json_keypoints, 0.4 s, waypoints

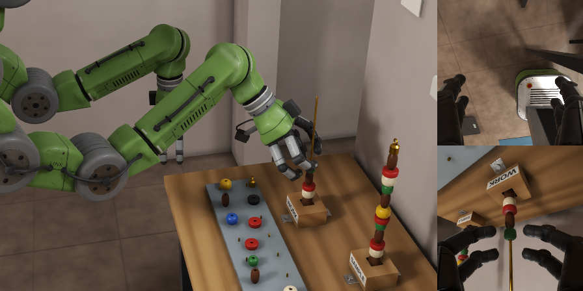R 648 -28 127, 61 -23 -76, 34 94 0, 34, tips 18 -25 131, 18 25 131, -18 24 130, -18 -24 131. L 383 271 4, 0 0 -100, -5 -100 0, 126, tips 18 74 147, 18 -74 147, -18 -74 147, -18 74 147. Base. Camera 384 -1052 843, 7 84 -54, 100 -8 0
{"right": {"points": [574.2, -1.3, 217.6, 638.5, -53.6, 126.8, 657.0, -3.0, 126.7], "thumb": [18.4, -25.1, 130.9], "index": [18.4, 24.8, 130.6], "middle": [-18.4, 24.0, 130.1], "ring": [-18.4, -24.2, 130.5]}, "left": {"points": [382.7, 270.8, 123.6, 379.2, 198.1, 3.5, 386.6, 344.0, 3.8], "thumb": [18.4, 74.0, 146.6], "index": [18.4, -74.0, 146.6], "middle": [-18.4, -74.0, 146.6], "ring": [-18.4, 74.1, 146.5]}, "base": [0.0, 0.0, 0.000]}

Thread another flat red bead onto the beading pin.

{"right": {"points": [511.0, -21.9, 193.4, 568.1, -82.6, 102.9, 593.2, -34.6, 102.7], "thumb": [18.4, -25.7, 130.7], "index": [18.4, 24.5, 130.3], "middle": [-18.4, 24.5, 129.7], "ring": [-18.4, -23.9, 130.2]}, "left": {"points": [382.4, 270.8, 123.7, 379.0, 198.2, 3.5, 386.4, 344.1, 4.0], "index": [18.4, -74.1, 146.5], "middle": [-18.4, -74.1, 146.5]}, "base": [0.0, 0.1, 0.000]}
